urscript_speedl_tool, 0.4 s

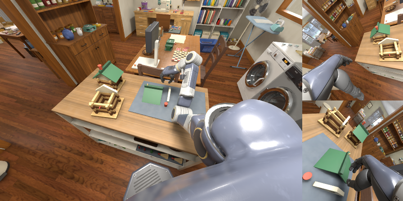R 111 479 561, 0 98 19, -94 -7 32, 26, tips 15 26 125, 24 67 126, 7 67 126, -10 41 66, -21 39 60. L -473 218 160, 0 100 0, 47 0 -88, 96, tips 15 12 123, 21 -106 124, 4 -106 125, -13 -107 122, -28 -104 102. Base. Head -28 51. Camera 646, 0 78 62, 100 0 0

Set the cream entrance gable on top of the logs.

speedl(in_tool([-0.017, -0.090, 0.127, -0.06, -0.01, -0.28]), a=5) # right
rq_move(185) # right
set_thumb([0.000, 0.000, 0.000]) # right
set_index([0.000, 0.000, 0.000]) # right
set_middle([0.000, 0.000, 0.000]) # right
set_ring([0.000, 0.000, 0.000]) # right
set_little([0.000, 0.000, 0.000]) # right
speedl(in_tool([0.001, 0.000, 0.000, 0.00, 0.00, 0.00]), a=5) # left
rq_move(0) # left
set_thumb([0.000, 0.000, 0.000]) # left
set_index([0.000, 0.000, 0.000]) # left
set_middle([0.000, 0.000, 0.000]) # left
set_ring([0.000, 0.000, 0.000]) # left
set_little([0.000, 0.000, 0.000]) # left
set_base([0.000, 0.000, 0.000])
set_head([0.00, 0.00])
